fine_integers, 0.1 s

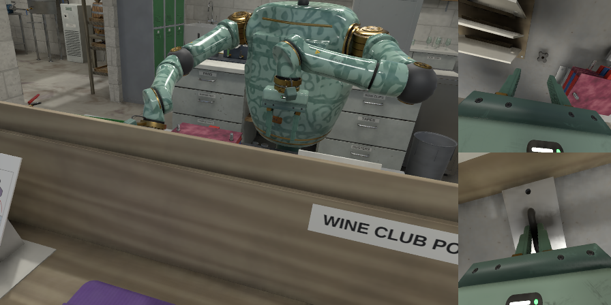R 675 -90 61, 40 14 -91, 35 -94 0, 14. L 415 163 192, -1 1 -100, 36 -93 -1, 55. Base. Camera 1197 554 527, -74 -52 -42, -60 80 7
67471,-9038,6130,-29526,-5288,-6526,1361,41488,16327,19189,-30816,-5694,83,5510,0,0,0

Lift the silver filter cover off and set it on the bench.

67364,-8908,5111,-29460,-5264,-6530,0,41391,16347,19226,-30821,-5696,73,5510,1,3,1
